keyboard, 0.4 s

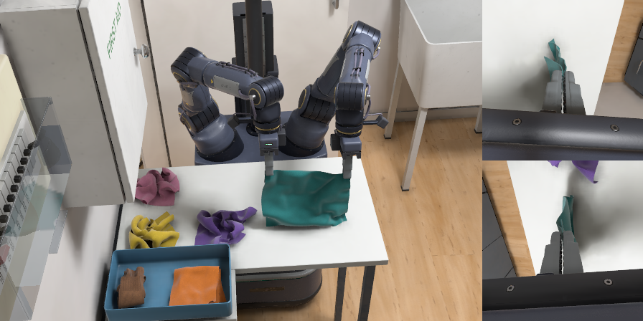R 20 1090 1190, 1 98 -21, -3 21 98, 2. L 227 1116 1194, 0 98 -21, 3 -21 -98, 2. Base. Camera 2169, -3 66 75, 100 5 0

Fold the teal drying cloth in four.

R> a2 f34 w30 i4 x2 L> f33 w28 i4 x2
